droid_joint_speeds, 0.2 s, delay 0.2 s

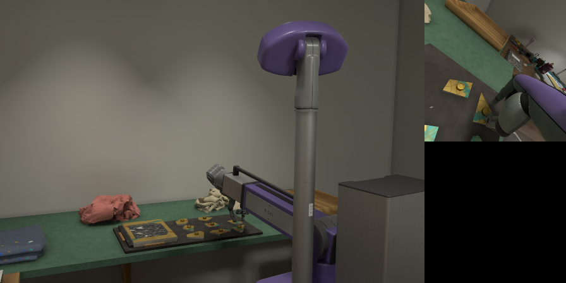R joints -4 99 115 -36 -105 96, 632 -70 61, 0 2 -100, -18 -98 -2, 7, tips 15 29 122, 15 66 123, 6 36 87, -9 31 78, -18 32 70. Torso joints 495. Base. Camera -836 872 601, 87 -48 -12, -48 -88 0

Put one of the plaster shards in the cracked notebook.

[0.00, -0.04, -0.003, 0.01, 0.03, 0.02, 0.92, 0.000, 0.000, 0.000, 0.000, 0.000, 0.000, 0.000, 0.000, 0.000, 0.000, 0.000, 0.000, 0.000, 0.000, 0.000, 0.000, 0.000, 0.000, 0.00]
